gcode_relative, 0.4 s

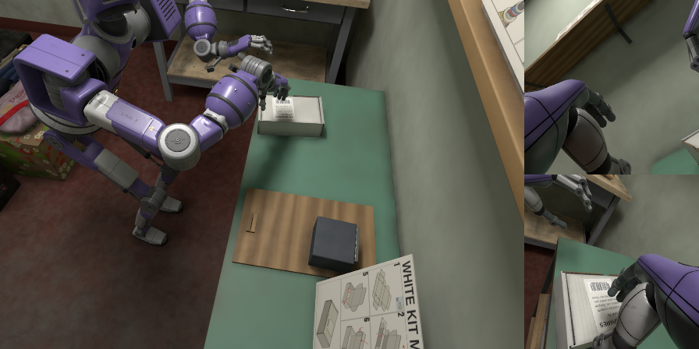R 522 125 907, -1 5 -100, 39 92 4, 57, tips 15 10 124, 21 82 126, 4 83 125, -13 84 122. L 446 329 910, 87 16 -47, -46 -9 -88, 58, tips 15 -11 124, 21 -83 125, 4 -83 125, -13 -83 121. Base. Camera 682 -712 1674, -11 57 -81, 96 26 5

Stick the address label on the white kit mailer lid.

T1 G91 G1 X-15.2 Y-47.2 Z16.6 A0.0 B0.0 C0.0 S57.4
T2 G91 G1 X0.0 Y0.0 Z0.0 A0.0 B0.0 C0.0 S57.4
